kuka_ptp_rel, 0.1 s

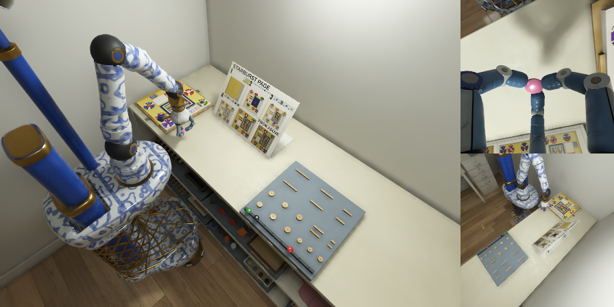R joints -28 12 -18 137 6 31 -32, 359 55 63, 1 -1 -100, 79 61 0, 17, tips 0 -21 132, 12 7 133, -12 8 132. Torso joints 489. Base. Camera -66 -723 983, 42 45 -79, 72 -69 0

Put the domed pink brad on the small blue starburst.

PTP_REL {A1 -3.08, A2 0.69, A3 1.41, A4 -1.11, A5 -0.80, A6 0.37, A7 3.70}
GRIP(2.8)
